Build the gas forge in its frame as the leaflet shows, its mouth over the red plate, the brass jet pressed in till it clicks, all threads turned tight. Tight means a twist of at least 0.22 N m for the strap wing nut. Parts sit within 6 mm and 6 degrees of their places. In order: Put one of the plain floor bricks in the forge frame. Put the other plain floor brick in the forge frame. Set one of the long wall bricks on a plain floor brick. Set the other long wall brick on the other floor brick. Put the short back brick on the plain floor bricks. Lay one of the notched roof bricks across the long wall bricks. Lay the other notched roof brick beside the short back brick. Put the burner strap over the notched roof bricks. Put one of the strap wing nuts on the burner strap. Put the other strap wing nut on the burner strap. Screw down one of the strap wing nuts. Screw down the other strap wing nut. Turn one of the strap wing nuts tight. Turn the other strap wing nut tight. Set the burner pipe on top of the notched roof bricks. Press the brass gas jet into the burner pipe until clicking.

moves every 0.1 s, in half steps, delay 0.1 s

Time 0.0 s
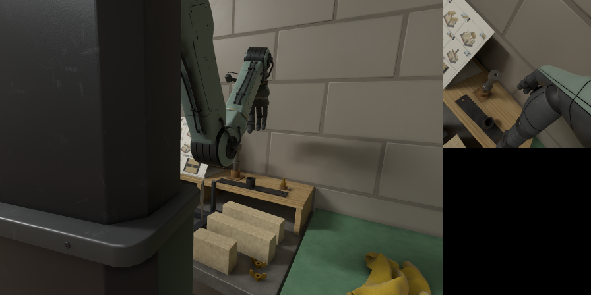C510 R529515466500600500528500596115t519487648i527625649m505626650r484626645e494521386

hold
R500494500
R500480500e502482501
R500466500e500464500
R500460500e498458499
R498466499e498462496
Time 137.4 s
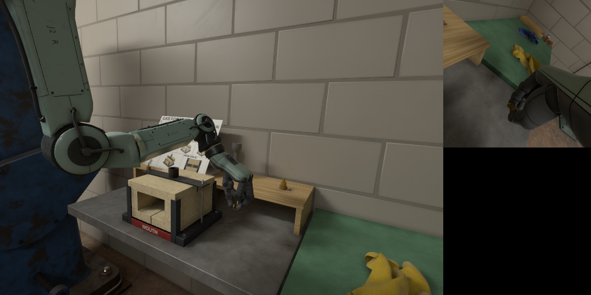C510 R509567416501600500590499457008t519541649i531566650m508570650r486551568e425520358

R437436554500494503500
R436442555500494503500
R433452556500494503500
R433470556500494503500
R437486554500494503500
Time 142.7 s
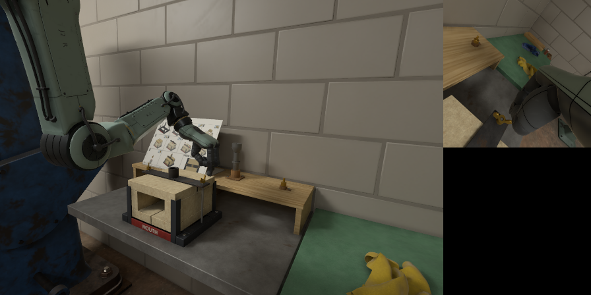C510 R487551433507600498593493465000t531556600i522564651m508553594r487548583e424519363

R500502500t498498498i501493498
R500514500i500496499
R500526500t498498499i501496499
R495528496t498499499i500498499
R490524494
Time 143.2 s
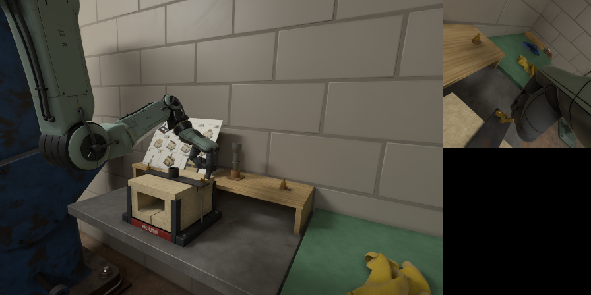C510 R487556432506600498593493465000t528553597i523558649m508552590r487548580e423519362

R481516491500496500500t499500499
R471506493500492500500i500499500
R468500504500492500500i500500501
R468500515500492500500i500501500
R478502526500492500500i501496499
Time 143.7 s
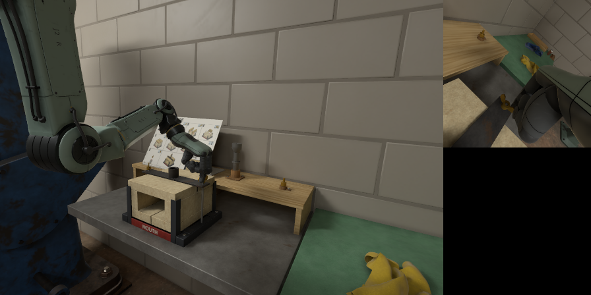C510 R481558432507600498595493469000t527553596i523561650m508552590r487548580e421520358

R488502532499492502500i501496499
R504500535499492502500i501496499
R518500534502490501500
R529500525502490501500i500498499
R533500511500492500500
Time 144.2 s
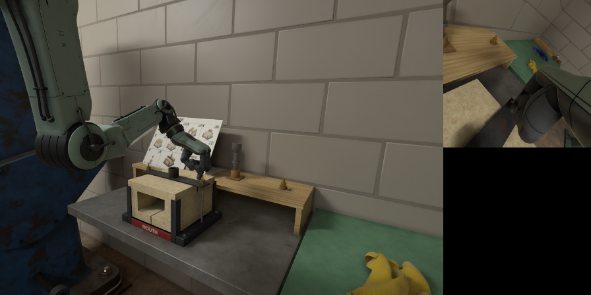C510 R480558440506600498597493477000t527553596i524555648m508552590r487548580e422519362

R535500496501492498500
R530500484501492498500i499504502
R522500472500492500500
R513500467500492500500i499505502
R499502465501492498500
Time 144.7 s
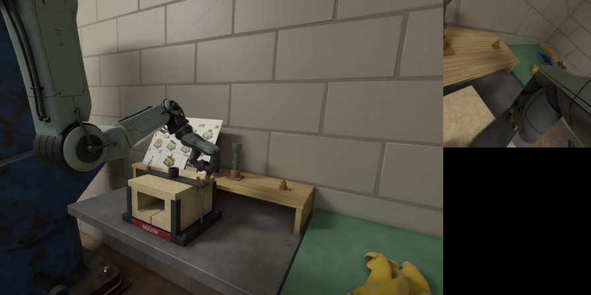C510 R488558437506600499599493485000t527553596i524555648m508552590r487548580e423520360

R485502466501492498500i499503501
R473500473500492500500
R467500487500492500500
R466502502500492500500
R468502515499492502500
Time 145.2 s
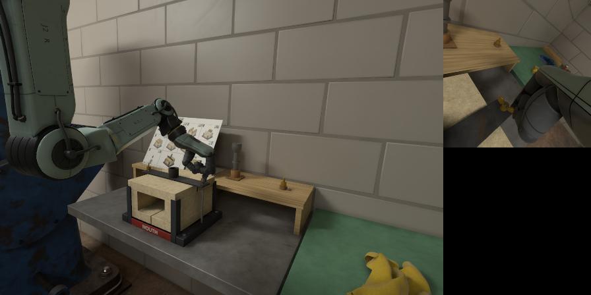C510 R483558431507600500599493493000t527553596i522561650m508552590r487548580e419520350

R476500524499492502500
R487500533500492500500
R502500537500490500500i501496498
R517500539500490500500i500497499
R526500528502492501500i501496499
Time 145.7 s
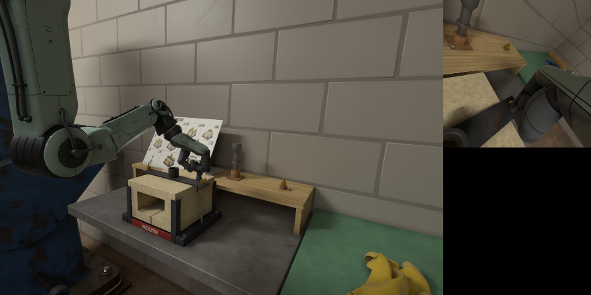C510 R480558439507600500600493502000t527553596i524555648m508552590r487548580e420520354

R535500515502492501500
R535500496500492500500i500501500
R533500484501492498500i499502500
R522500474501492498500
R512500468500492500500
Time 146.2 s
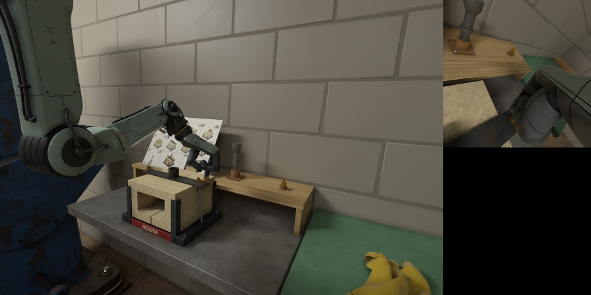C510 R487558439507600501599493508000t527552597i524555648m508552590r487548580e420520355

R499500465500492500500
R488502465500492500500i499503501
R477502472500492500500i499503501
R468502482500492500500i499503501
R464500498500492500500
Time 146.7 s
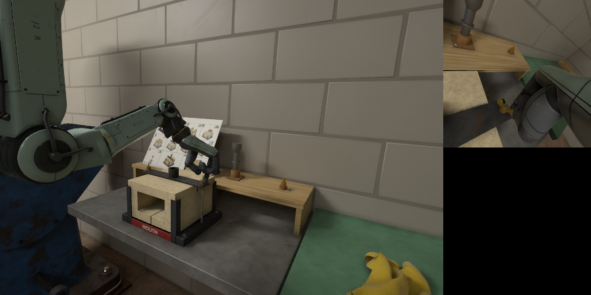C510 R484558431506600501598493517000t527553597i523560650m508552590r487548580e416520344

R467500514500490500500i500499500
R475502526500490500500i500497499
R487500533500492500500
R500500540502492501500i500497499
R512502537500490500500i500497499
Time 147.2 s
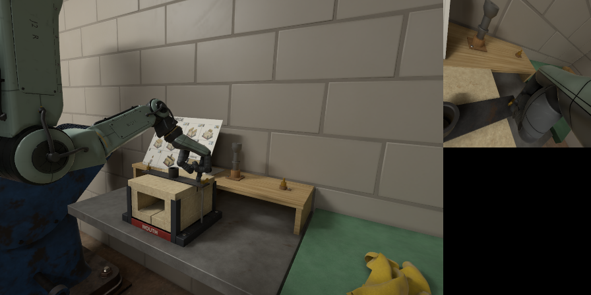C510 R479558435507600502597493524000t527553596i523559649m508552590r487548580e416520344

R525500530500490500500i500498499
R533500513500492500500
R537500498500492500500i500501500
R533500486500492500500i499502501
R524500476503492500500
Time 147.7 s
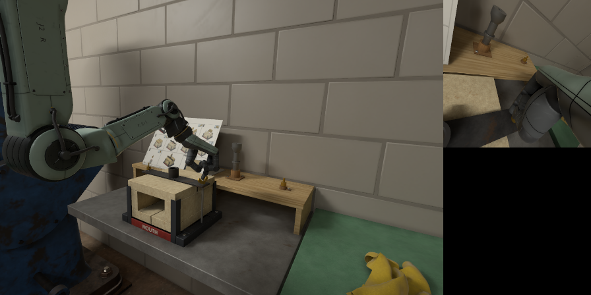C510 R487558439506600502594494533000t527553596i524553647m508552590r487548580e418520349

R515500468501492498500i499503501
R500500463500492500500i499505501
R488502465500492500500i499504501
R477502472500492500500
R469502484500492500500
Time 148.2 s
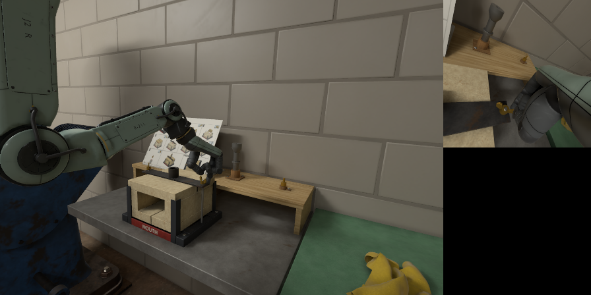C510 R486558432506600503591493540000t527553596i523561650m508552590r487548580e413520341

R464502498500492500500
R467500511500492500500
R475500523500492500500i501495498
R484500534500492500500i501494498
R497502540500492500500i501495498
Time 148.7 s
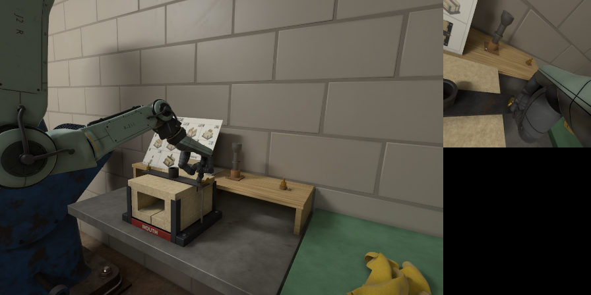C510 R479559434507600503588492547000t527553596i523559649m508552590r487548580e413520339

R511502539500490503500
R523500528502490501500i500498499
R532500515500492500500i500498500
R536500502500492500500i500498500
R533500489500492500500i500498499
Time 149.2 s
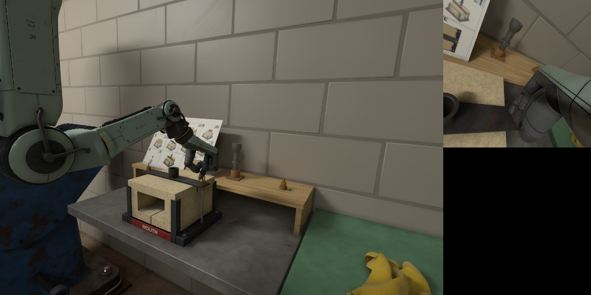C510 R484559440506600504584493553000t527553596i524550646m508552590r487548580e416520345

R525500477501492498500i500499499
R518500468501492498500
R503502460500492500500
R490502460500492500500
R477502469498492499500i501496499
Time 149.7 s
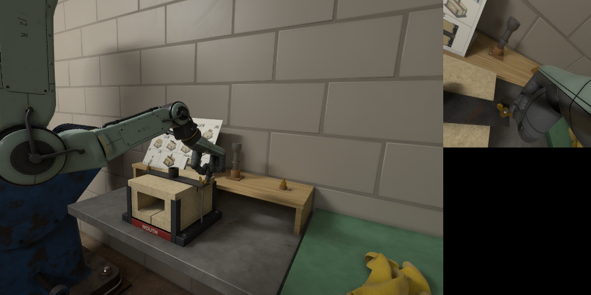C510 R489559434505600505580493560000t527553596i524553647m508552590r487548580e413520343

R469502481498492499500
R480500493i501494498
R491502498i500496498
Ri500497498
hold
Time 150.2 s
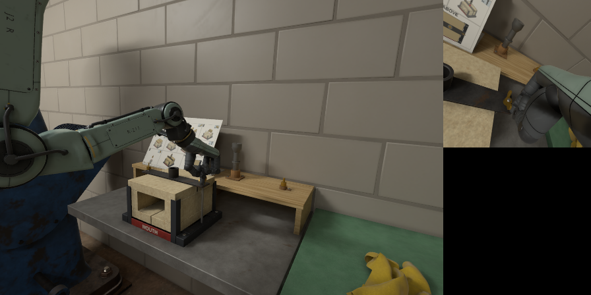C510 R484559430506600505577492563000t527552597i524555648m508552590r487548580e409519337

R500498500
R504488498
R507476498500498500500i500498499
R491464511499488502500i500499499
R468458525499474502500i500501500
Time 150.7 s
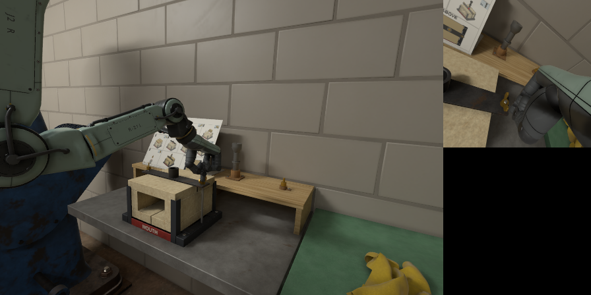C510 R484554431505600505575493566000t527551597i524554648m508552590r487548580e410519339

R440466541499462502500i500502501
R420480552499452502500
R412490558499448502500
R410494560499448502500i499502501
R412498558500446503500
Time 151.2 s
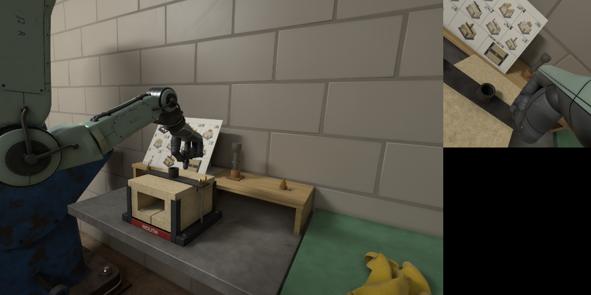C510 R463549445503600505540494591000t527552597i524557649m508552590r487548580e414520341

R412500558500446503500
R412500558502446504500
R410500560503446503500
R410502560503446503500
R412504558500448503500
